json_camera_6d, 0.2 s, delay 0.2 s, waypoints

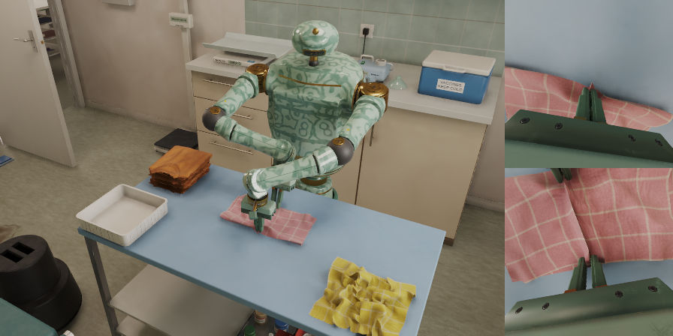R 89 137 1655, -11 94 32, -88 -24 41, 10. L 25 210 1542, 5 81 58, -91 -20 37, 2. Base. Camera 1001, -2 -85 -52
{"right": {"position": [0.089, 0.137, 1.655], "rotation": [-0.465, 0.232, -0.855, -0.879, -0.239, 0.413], "gripper": 0.010}, "left": {"position": [0.025, 0.210, 1.542], "rotation": [-0.417, 0.546, -0.727, -0.908, -0.205, 0.367], "gripper": 0.002}, "base": [0.000, 0.000, 0.000]}

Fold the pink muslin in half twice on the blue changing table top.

{"right": {"position": [0.088, 0.129, 1.650], "rotation": [-0.459, 0.233, -0.857, -0.882, -0.232, 0.410], "gripper": 0.007}, "left": {"position": [0.025, 0.201, 1.536], "rotation": [-0.411, 0.557, -0.721, -0.910, -0.203, 0.362], "gripper": 0.003}, "base": [0.000, 0.000, 0.000]}
